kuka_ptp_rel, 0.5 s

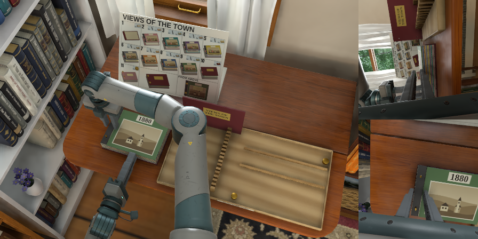R joints 88 24 -87 72 -92 90 86, 733 -136 58, 0 0 -100, -62 -79 0, 29. L joints 11 -2 -48 115 -16 -41 -69, 572 -174 59, 80 -59 -7, -8 0 -100, 12. Torso joints 572. Base. Camera -27 -204 1305, 48 -12 -87, -32 -94 -4

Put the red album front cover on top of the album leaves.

R: PTP_REL {A1 0.73, A2 0.26, A3 0.19, A4 0.37, A5 0.26, A6 0.67, A7 -0.63}
R: GRIP(29.0)
